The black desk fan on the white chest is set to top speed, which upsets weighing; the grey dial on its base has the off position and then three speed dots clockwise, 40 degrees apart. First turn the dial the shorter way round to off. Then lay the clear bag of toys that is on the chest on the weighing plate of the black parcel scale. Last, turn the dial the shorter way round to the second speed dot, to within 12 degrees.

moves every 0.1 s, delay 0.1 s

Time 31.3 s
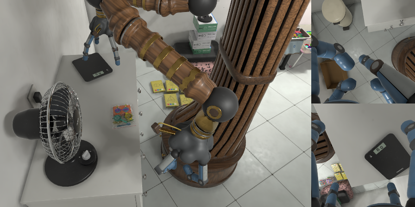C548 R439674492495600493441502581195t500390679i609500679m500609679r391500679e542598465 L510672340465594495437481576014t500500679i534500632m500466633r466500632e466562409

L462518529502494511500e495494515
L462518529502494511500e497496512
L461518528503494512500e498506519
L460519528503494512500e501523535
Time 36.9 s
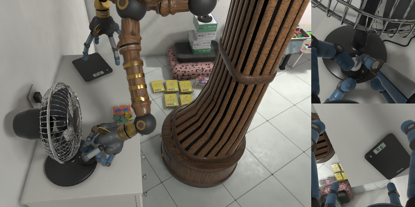C548 R439674492495600493442502581195t500390679i609500679m500609679r391500679e542598464 L430708373415552493451426546017t500502680i534500632m500466632r466500632e479597450

Lt500499499
Lt500498499
hold
Lt500497499
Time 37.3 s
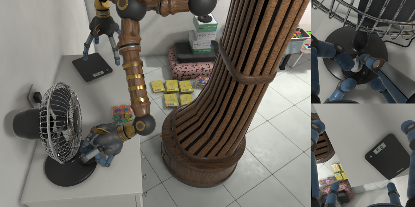C548 R439674492495600493441503581195t500390679i609500679m500609679r391500679e542598464 L430708373415552493451426546016t500502679i534500632m500466632r466500632e479597450

hold
hold
hold
Lt500499499
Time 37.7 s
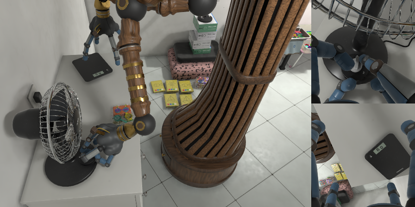C548 R439674492495600493441503581195t500390679i609500679m500609679r391500679e542598464 L430708373415552493451426546015t500501679i534500632m500466632r466500632e479597450

hold
hold
Lt500498499
hold
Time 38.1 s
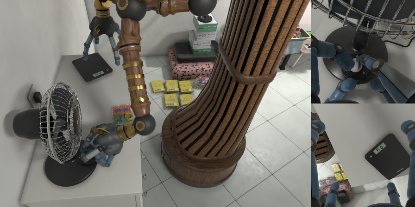C548 R439674492495600493441503581195t500390679i609500679m500609679r391500679e542598464 L430708373415552493451426546015t500501679i534500632m500466632r466500632e479597450

hold
Lt500498498
hold
Lt500498498
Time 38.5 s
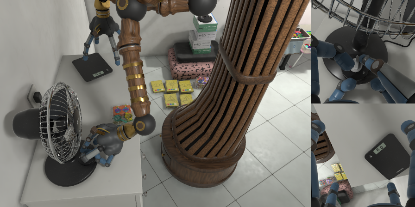C548 R439674492495600493441503581195t500390679i609500679m500609679r391500679e542598464 L430708373415552493451426546015t500500679i534500632m500466632r466500632e479597450

Lt500497498
hold
Lt500496498
hold
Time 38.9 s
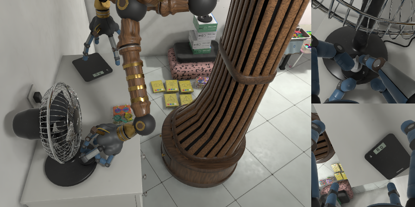C548 R439674492495600493441503581195t500390679i609500679m500609679r391500679e542598464 L430708373415552493451426546014t500500678i534500632m500466632r466500632e479597451

hold
Lt500497499
hold
Lt500498500
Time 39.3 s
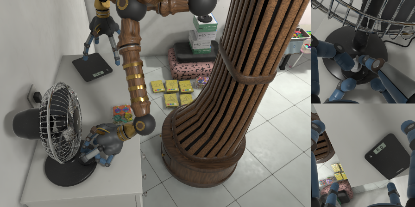C548 R439674492495600493441503581195t500390679i609500679m500609679r391500679e542598464 L430708373415552493451426546013t500499678i534500632m500466632r466500632e479597451

Lt500499500
L501499500
Lt500501500
Lt500499499
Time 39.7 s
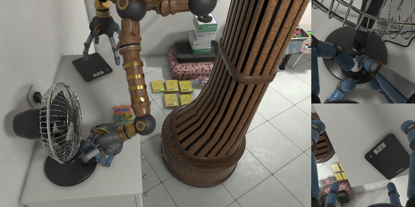C548 R439674492495600493441503581195t500390679i609500679m500609679r391500679e542598464 L430708373415552493451426546014t500499679i534500632m500466632r466500632e479597450

Lt500499499
hold
hold
hold
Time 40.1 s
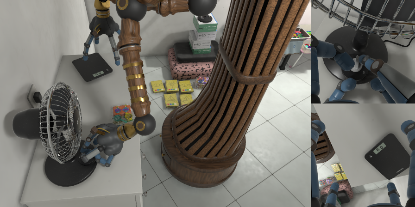C548 R439674492495600493442503581195t500390679i609500679m500609679r391500679e542598464 L430708373415552493451426546014t500500679i534500632m500466632r466500632e479597450

hold
hold
hold
hold
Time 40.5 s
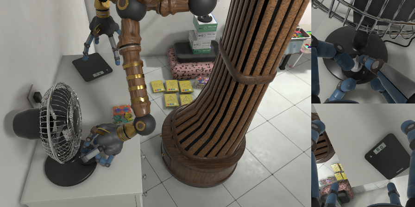C548 R439674492495600493442503581195t500390679i609500679m500609679r391500679e542598464 L430708373415552493451426546014t500500679i534500632m500466632r466500632e479597450

hold
hold
hold
hold
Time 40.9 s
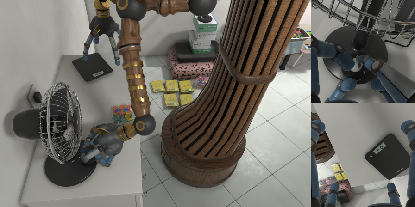C548 R439674492495600493442503581195t500390679i609500679m500609679r391500679e542598464 L430708373415552493451426546014t500500679i534500632m500466632r466500632e479597450

hold
hold
hold
Lt500499500
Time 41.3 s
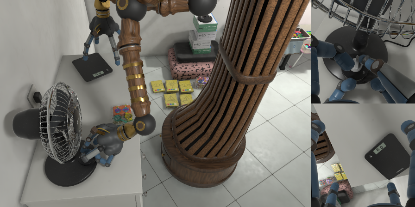C548 R439674492495600493442503581195t500390679i609500679m500609679r391500679e542598464 L430708373415552493451426546014t500500679i534500632m500466632r466500632e479597450

hold
hold
Lt500501500
Lt500498498
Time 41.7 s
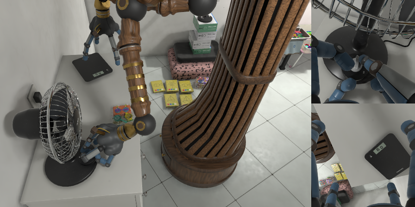C548 R439674492495600493442503581195t500390679i609500679m500609679r391500679e542598464 L430708373415552493451426546014t500500679i534500632m500466632r466500632e479597450

Lt500499499
Lt500500499
hold
R502500499499497500500 L504498503
